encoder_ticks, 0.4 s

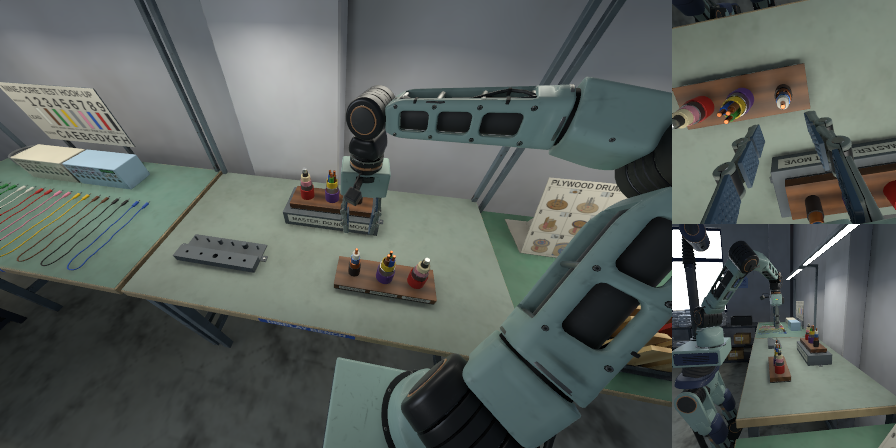R joints 45 48 100 115 -49 80 65, 387 158 1123, 2 0 -100, -8 100 0, 52. Torso joints 418. Base. Head 10 48. Camera -2 149 1552, 66 12 -74, 17 -98 0
2560,2590,3184,3356,1495,2958,2792,52,418,0,0,2048,2162,2593

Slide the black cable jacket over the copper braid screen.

done
